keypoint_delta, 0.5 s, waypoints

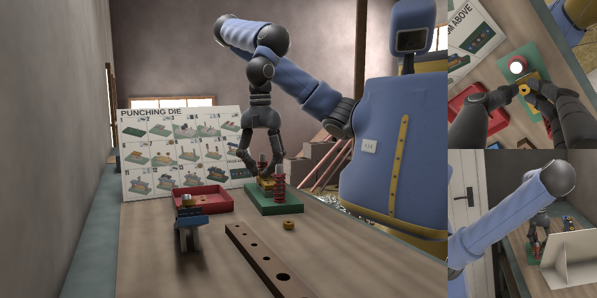R 97 190 834, 0 100 -1, 92 0 -40, 10, tips 0 -17 175, 15 17 177, -15 14 177. Camera 281, 0 15 99, 100 3 0

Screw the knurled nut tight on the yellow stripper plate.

R502498501515501510485501490t500499500i500501500m500502500
